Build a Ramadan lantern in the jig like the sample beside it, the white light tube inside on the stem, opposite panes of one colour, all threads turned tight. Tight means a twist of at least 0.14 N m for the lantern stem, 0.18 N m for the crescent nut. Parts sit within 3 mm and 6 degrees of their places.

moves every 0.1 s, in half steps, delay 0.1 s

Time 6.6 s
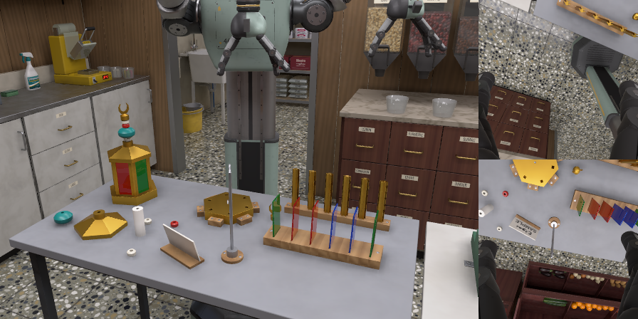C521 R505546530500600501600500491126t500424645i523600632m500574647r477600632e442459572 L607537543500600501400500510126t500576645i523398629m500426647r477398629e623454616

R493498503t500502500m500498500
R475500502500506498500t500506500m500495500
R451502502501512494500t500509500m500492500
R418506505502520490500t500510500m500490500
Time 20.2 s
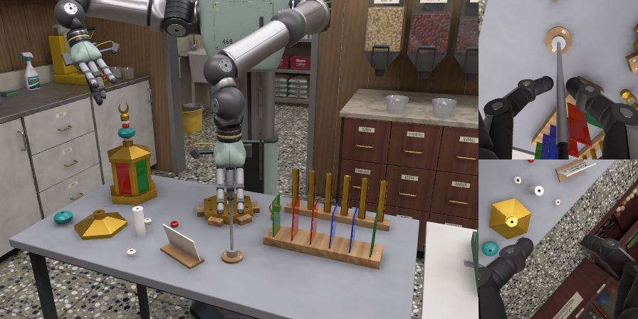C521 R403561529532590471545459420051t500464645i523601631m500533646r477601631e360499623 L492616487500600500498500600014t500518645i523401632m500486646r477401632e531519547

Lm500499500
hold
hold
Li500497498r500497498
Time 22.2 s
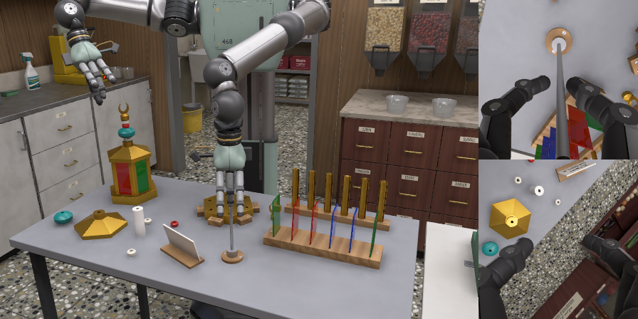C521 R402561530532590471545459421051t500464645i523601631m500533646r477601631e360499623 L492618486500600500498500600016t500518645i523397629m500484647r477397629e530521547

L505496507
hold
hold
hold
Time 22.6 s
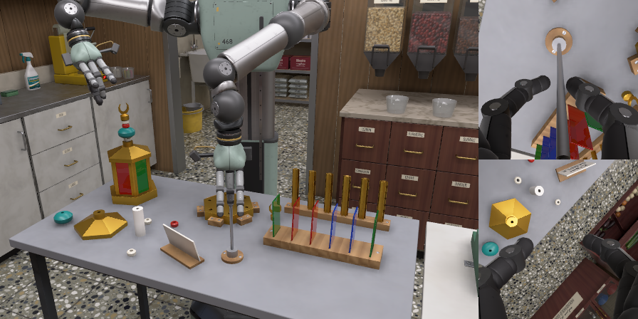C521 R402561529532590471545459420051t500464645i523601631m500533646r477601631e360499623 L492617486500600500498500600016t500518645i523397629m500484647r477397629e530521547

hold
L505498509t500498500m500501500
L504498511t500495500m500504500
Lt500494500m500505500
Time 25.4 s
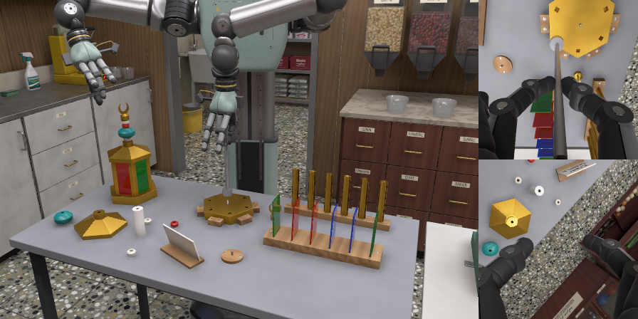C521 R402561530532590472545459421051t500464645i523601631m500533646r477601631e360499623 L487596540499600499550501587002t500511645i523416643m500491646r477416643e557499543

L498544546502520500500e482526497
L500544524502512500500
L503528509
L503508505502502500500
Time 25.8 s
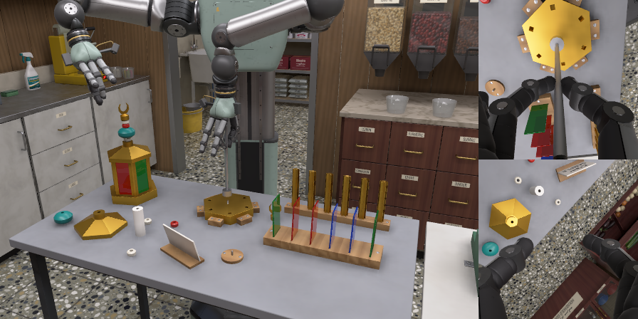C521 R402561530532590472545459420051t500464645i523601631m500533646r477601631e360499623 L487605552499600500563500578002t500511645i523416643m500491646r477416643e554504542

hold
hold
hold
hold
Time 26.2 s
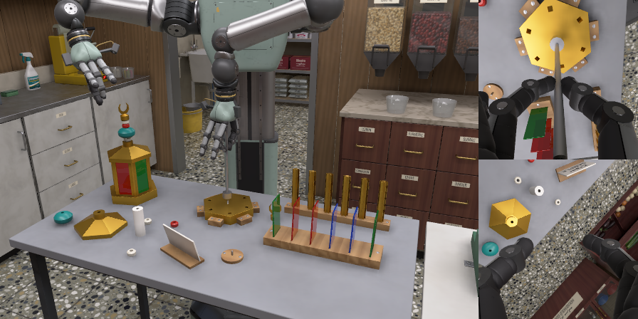C521 R403561530532590471545459420051t500464645i523601631m500533646r477601631e360499623 L487606552499600501564500577002t500511645i523416643m500491646r477416643e554505542

hold
hold
L502498500
L500500500
hold
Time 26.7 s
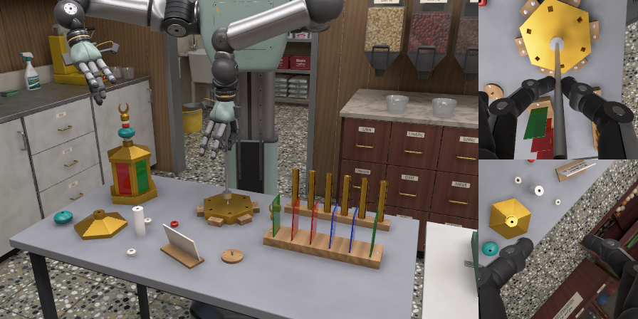C521 R402561529532590471545459420051t500464645i523601631m500533646r477601631e360499623 L487606552499600501564500577002t500511645i523416643m500491646r477416643e554504542

hold
hold
L504500501
L504502501500500498500
hold
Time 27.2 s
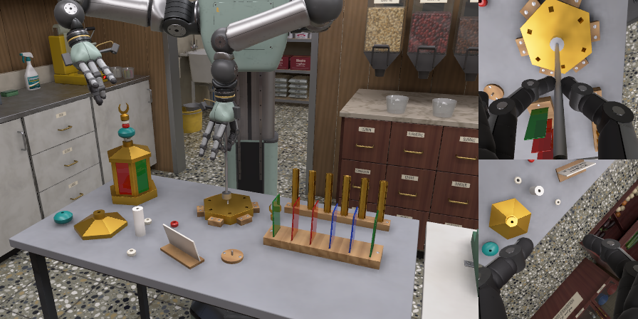C521 R402561530532590471545459420051t500464645i523601631m500533646r477601631e360499623 L486607552499600501564500577002t500511645i523416643m500491646r477416643e554505542

hold
L502498502
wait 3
L504500503
L504502503
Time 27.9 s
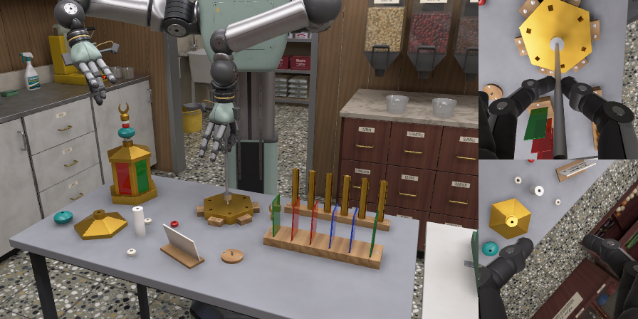C521 R402561530532590471545459420051t500464645i523601631m500533646r477601631e360499623 L486607551500600501564499577002t500511645i523416643m500491646r477416643e553505542

L504506503
L504508503
L502508502
L502508500
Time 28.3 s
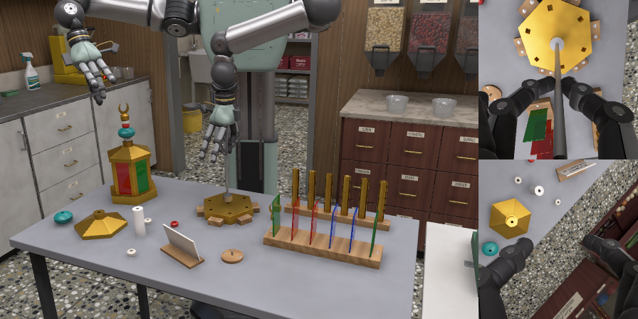C521 R402561530532590471545459420051t500464645i523601631m500533646r477601631e360499623 L487609552500600502564499577002t500511645i523416643m500491646r477416643e553507542

L504508501
L504506503
L502502502
L504498503
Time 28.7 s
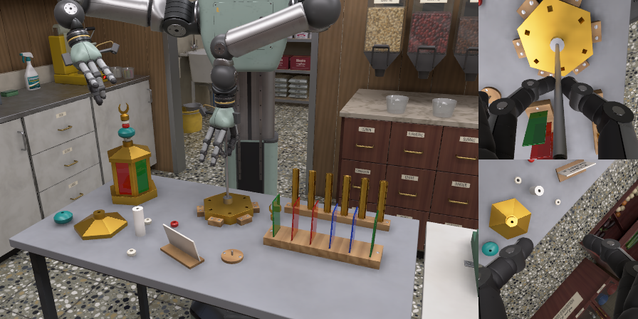C521 R402561530532590471545459420051t500464645i523601631m500533646r477601631e360499623 L486611552500600501564499577002t500511645i523416643m500491646r477416643e552508542

L504498501
L504498501
hold
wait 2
L504498501500522500500
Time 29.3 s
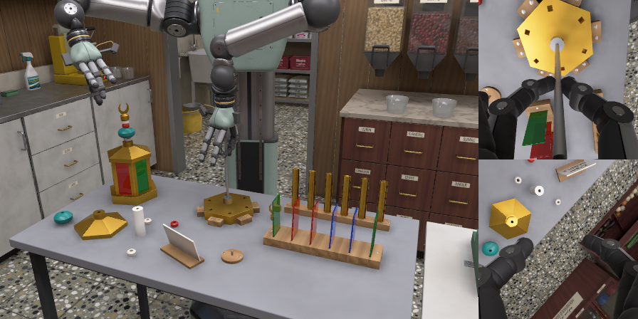C521 R402561530532590471545459420051t500464645i523601631m500533646r477601631e360499623 L486611552500600501564499577002t500511645i523416643m500491646r477416643e552508542

L504498501500550500500t500484492i500501500m500525486r500501500
L502498500500580502500t500483492
L502498500500602502500i500502501r500502501e485472506
L502498500500612500500i500503501r500503501
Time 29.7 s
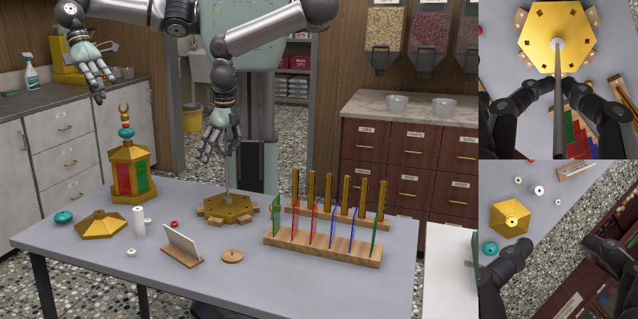C521 R402561530532590471545459420051t500464645i523601631m500533646r477601631e360499623 L486611552501600501591499542002t500511645i523418643m500491646r477418643e552506542

L500498500500614500500
L500498500500614500500e478468509
L500498500500614500500i500502501r500502501
L500498502502616500500e476466512
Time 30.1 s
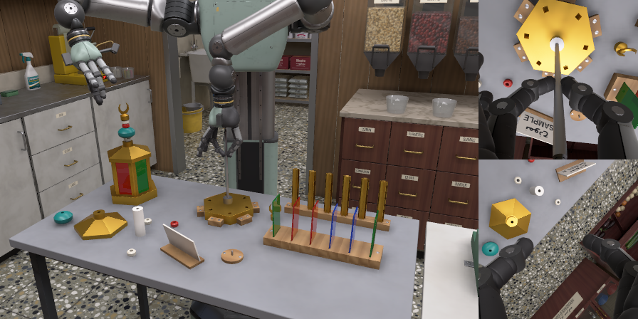C521 R403561530532590471545459421051t500464645i523601631m500533646r477601631e360499623 L486611551502600500592498461002t500510645i523421644m500491646r477421644e547499544

L500498502502614500500
L500498502500614502500
L500498502500614502500e477468514
L500498502500614500500
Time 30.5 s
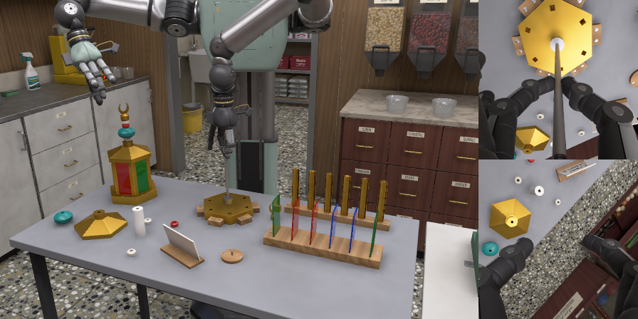C521 R403561530532590471545459420051t500464645i523601631m500533646r477601631e360499623 L486611551501600499531499405002t500510645i523422645m500491646r477422645e544492546

L499498504500614500500
L499498504500614500500e479470517
L501500504500614500500e486480512
L501500504500614500500e493492505
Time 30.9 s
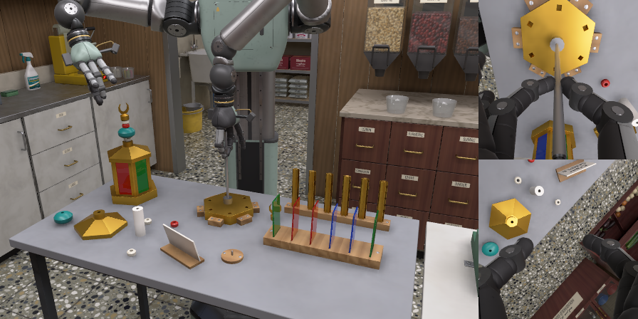C521 R403561530532590472545459420051t500464645i523601631m500533646r477601631e360499623 L486611552501600498449499414002t500510645i523422645m500491646r477422645e539485550

L501498504500614500500e500500500
L501500504500612500500
L501500504500612500500e500500500
L501498504500614500500e502502498
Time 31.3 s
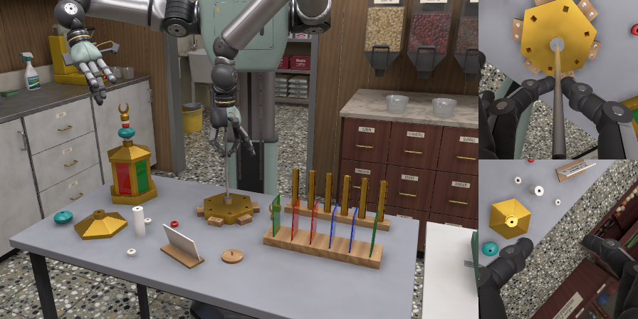C521 R403561529532590472545459420051t500464645i523601631m500533646r477601631e360499623 L486611552499600498402499481002t500510645i523422645m500491646r477422645e539483551

L503500505500614500500e505504497
L504500503500612500500e500500500
L504498503500612500500e505504497
L504500503500614500500e498502500
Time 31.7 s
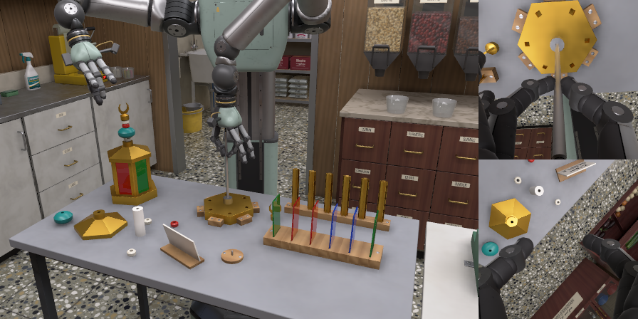C521 R402561529532590471545459420051t500464645i523601631m500533646r477601631e360499623 L487611552499600500420499561002t500510645i523422645m500491646r477422645e539483550

L504500503500614500500e500506498
L504500503500614500500
L504500503500606500500
L502500502500566500500
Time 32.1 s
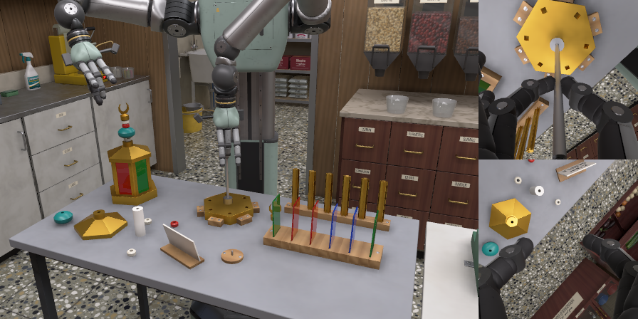C521 R403561530532590471545459420051t500464645i523601631m500533646r477601631e360499623 L487611552499600501493499600002t500510645i523422645m500491646r477422645e539483551

hold
L504500503500504500500
hold
hold
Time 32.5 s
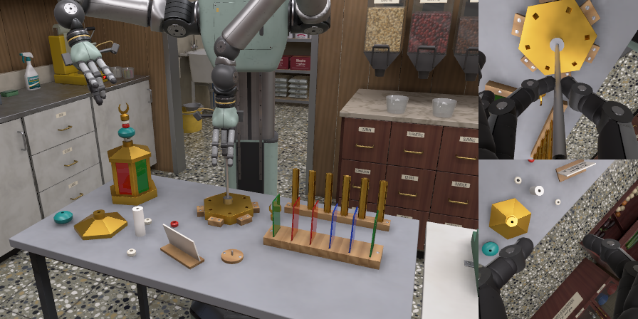C521 R402561530532590471545459421051t500464645i523601631m500533646r477601631e360499623 L487611552499600501512499599002t500510645i523422645m500491646r477422645e537481552

L502498502
hold
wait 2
L504498503500484500500t500486493m500523488
L502500502500464500500t500494498m500510496
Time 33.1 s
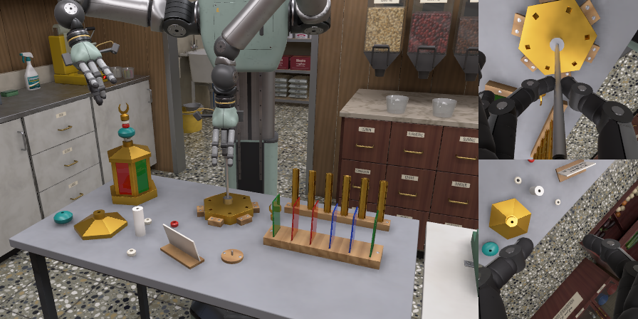C521 R403561530532590471545459420051t500464645i523601631m500533646r477601631e360499623 L487611552499600501511499599002t500510645i523422645m500491646r477422645e537481552

L502500502500432500500t500501500m500500501
L502500502500402502500m500499500
L502500502500388502500
L502500502500384500500t500501500m500500499
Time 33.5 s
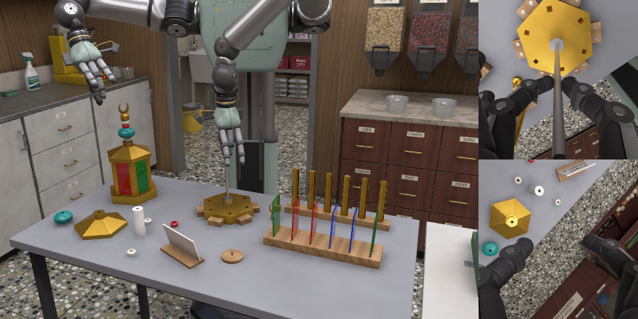C521 R402561530532590471545459421051t500464645i523601631m500533646r477601631e360499623 L486611552498600501455498589006t500512645i523422645m500488647r477422645e541485549

L502500500500384500500t500502499m500499499e512530488
L502500500500386500500t500503499m500498499
L502500502500386500500
L502500502500384500500t500502500i500497499m500499500r500497499
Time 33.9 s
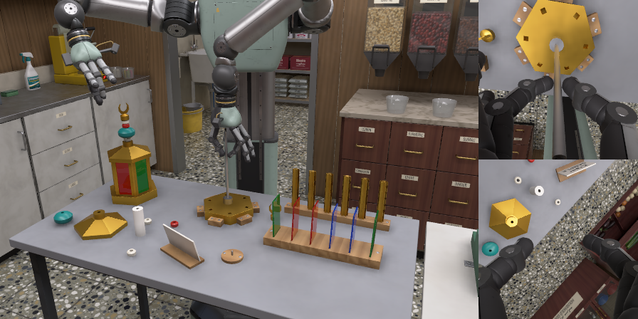C521 R402561530532590471545459420051t500464645i523601631m500533646r477601631e360499623 L486611552498600499403498524009t500514644i523422645m500487646r477422645e545491546

L504500501500386500500i500487493r500487493
L504500503500386498500i500486492r500486492e503530492
L502500502500386498500i500487491r500487491
L500500502498386500500i500488491r500488491
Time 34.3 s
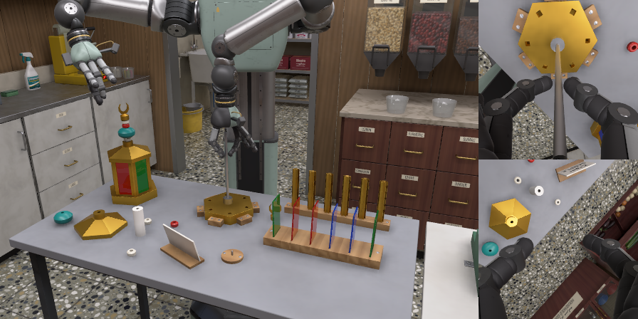C521 R403561529532590471545459421051t500464645i523601631m500533646r477601631e360499623 L486611552500600499419499442011t500515644i523410639m500486646r477410639e548498544

L502500502498386500500i500490492m500499501r500490492
L504500501500386500500e507528495
L504500501500384500500i500496497r500496497
L502500502500384500500e500520498
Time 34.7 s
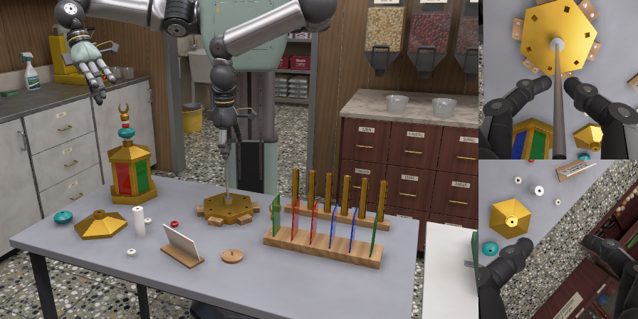C521 R402561530532590471545459420051t500464645i523601631m500533646r477601631e360499623 L486611552501600499491499400012t500515644i523399631m500485647r477399631e550505543

L502500502500386500500e494504501
L502500502500388500500
L502500502500386500500e496496501
L502500500500384500500
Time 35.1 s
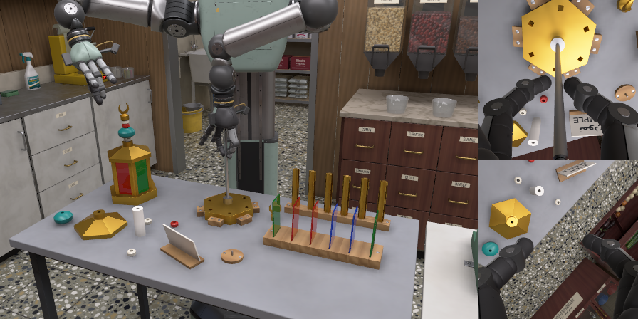C521 R402561530532590471545459420051t500464645i523601631m500533646r477601631e360499623 L486611552501600500577499436012t500515644i523398629m500485647r477398629e551507542

L502500500500388500500e496498501
L504500503500386500500e500500500
L504500503500384500500e504508499
L502500502502394500500e504502499
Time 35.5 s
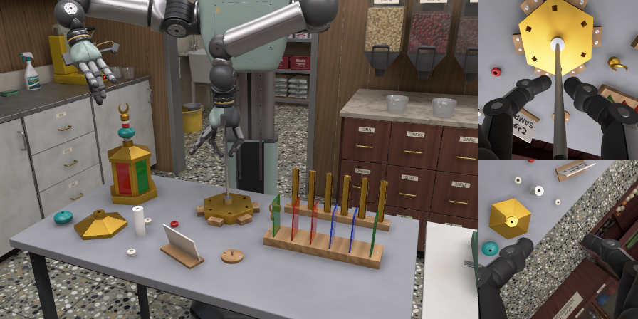C521 R402561530532590471545459421051t500464645i523601631m500533646r477601631e360499623 L486611552501600501600499505012t500515644i523398629m500485647r477398629e551507542

L502500500500432500500
hold
hold
hold
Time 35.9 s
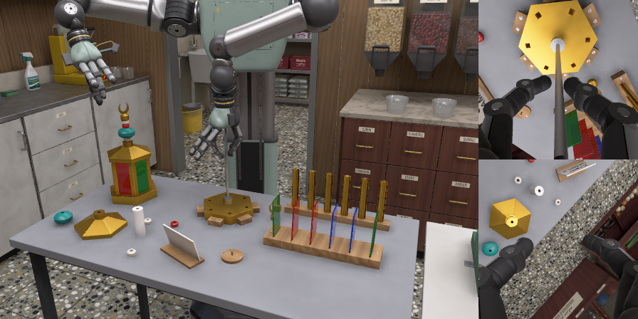C521 R402561530532590471545459421051t500464645i523601631m500533646r477601631e360499623 L486611552501600501589499545012t500515644i523398629m500485647r477398629e552507542

L504500503t500498501m500504500
L504500503500504500500t500496501m500506500
L504500503500508500500
L502500502500514500500t500495500m500506500
L502500502500530500500t500496498m500506497e494488501
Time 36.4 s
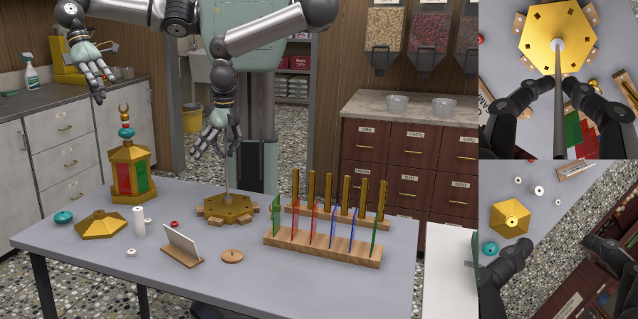C521 R402561530532590471545459420051t500464645i523601631m500533646r477601631e360499623 L486611552501600501591499542006t500513646i523398629m500489647r477398629e552507542

L502500502500552500500t500490495i500504503m500516492r500504503
L502500502500580500500t500484492i500506505m500524486r500506505
L502500502500600500500t500482491i500506505m500526485r500506505e481474507
L502500502500610500500i500506505r500506505
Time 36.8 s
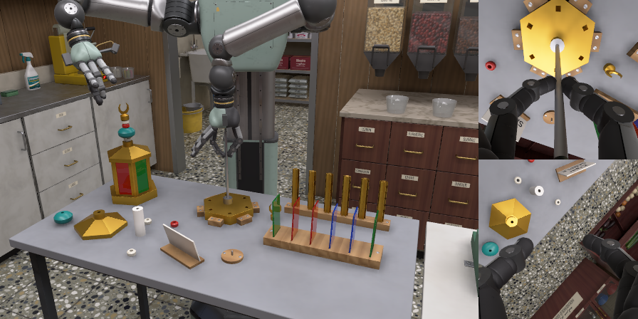C521 R403561530532590471545459420051t500464645i523601631m500533646r477601631e360499623 L486611552502600501600498497002t500511645i523402633m500491646r477402633e550504543

L502498502500612500500i500506505r500506505e480468509
L502500502500612502500i500507505r500507505
L502500502500612502500i500507504r500507504e480470511
L502500502500614500500
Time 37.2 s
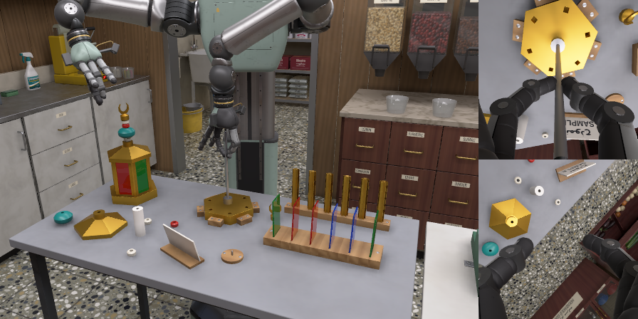C521 R403561530532590471545459421051t500464645i523601631m500533646r477601631e360499623 L486611552502600500565499424002t500511645i523409639m500492646r477409639e546497544

L502500502500612500500i500505503r500505503
L502500502500612500500i500507504r500507504e480470513
L502500502500612502500
L502500502500612502500
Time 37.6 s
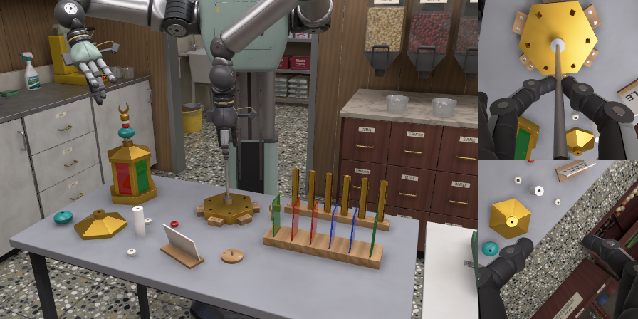C521 R403561530532590471545459421051t500464645i523601631m500533646r477601631e360499623 L487611552501600499486499401002t500511645i523417643m500492646r477417643e542490547

L499500504500612500500e477472516
L499500504500612500500
L499500504500610500500e493492505
L501500504500612502500
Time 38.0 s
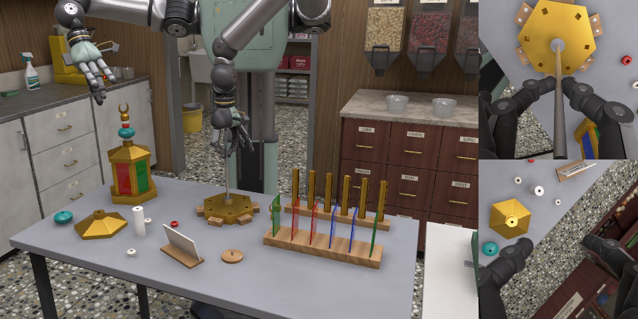C521 R403561530532590472545459420051t500464645i523601631m500533646r477601631e360499623 L487611552500600498417499444002t500511645i523419644m500491646r477419644e538484550

L501500504502614502500e507502497
L501500504500612500500e500504498
L501500504500612500500e500506498
L501500504500612500500e503508496
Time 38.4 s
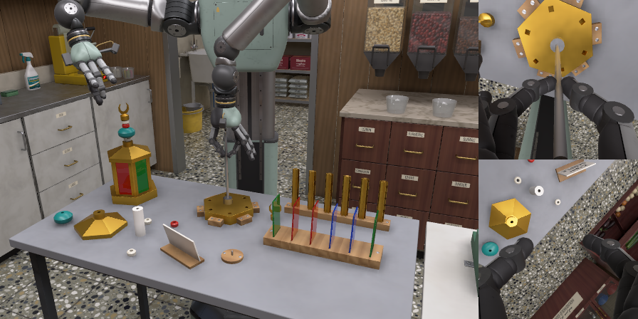C521 R403561529532590471545459420051t500464645i523601631m500533646r477601631e360499623 L487611552499600499406499534002t500511645i523419644m500491646r477419644e539483550

L501500504500612500500e500506498
L501500504500614500500e500504498
L501500504500612500500e496500501
L501500504502612500500
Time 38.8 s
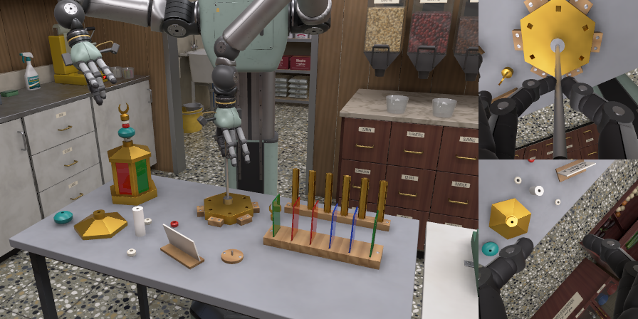C521 R402561530532590471545459420051t500464645i523601631m500533646r477601631e360499623 L486611552498600500453499588002t500511645i523419644m500491646r477419644e540483550

L501500504500604500500
L501500504500566500500
L501500504500526500500
hold
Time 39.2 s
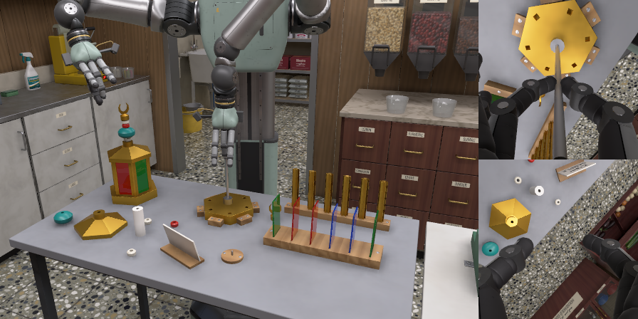C521 R402561530532590471545459420051t500464645i523601631m500533646r477601631e360499623 L486611552499600501512499599002t500511645i523419644m500491646r477419644e536480552

hold
L502498502500500500500
hold
hold
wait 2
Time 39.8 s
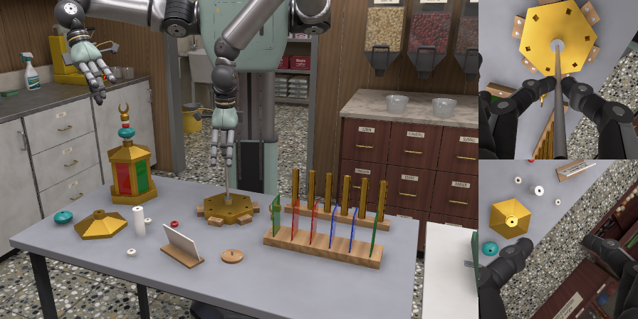C521 R403561530532590471545459420051t500464645i523601631m500533646r477601631e360499623 L486611552499600501513499599002t500511645i523419644m500491646r477419644e537480553

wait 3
L502498502500498500500i500501500m500524487r500501500
L502500502500484500500t500492497m500512495
L503500505500462500500t500501500i500499500m500501500r500499500
L503500505500430500500i500499500m500499500r500499500
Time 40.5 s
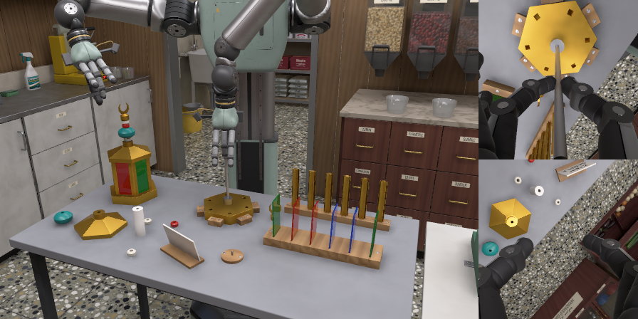C521 R402561530532590471545459421051t500464645i523601631m500533646r477601631e360499623 L486611552498600501504499600003t500511645i523420644m500491647r477420644e537481552

L501500504500402498500
L504502503500388498500t500501500m500500499
L504502503500382500500t500502500m500500499
L504500503500382500500t500503500m500498499e516528487
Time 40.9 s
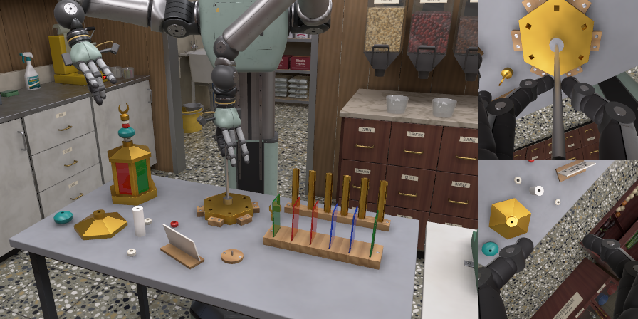C521 R402561530532590471545459420051t500464645i523601631m500533646r477601631e360499623 L486611552498600501437499577007t500513645i523419644m500488647r477419644e541486549

L503500505500384500500
L502500502498384500500
L502502502500384500500i500490494r500490494
L502502502500384500500t500501500i500488492r500488492
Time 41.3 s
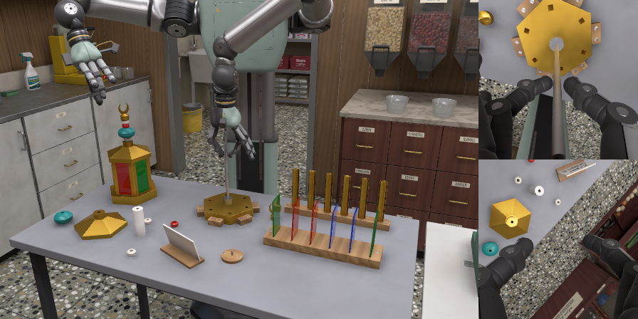C521 R402561530532590471545459421051t500464645i523601631m500533646r477601631e360499623 L486611552498600499400498502011t500515645i523419644m500486646r477419644e546492546

L504500501500384498500i500487492r500487492
L504500501500384498500i500487491r500487491e505530493
L504502503498384500500i500490492r500490492
L502500502498384500500
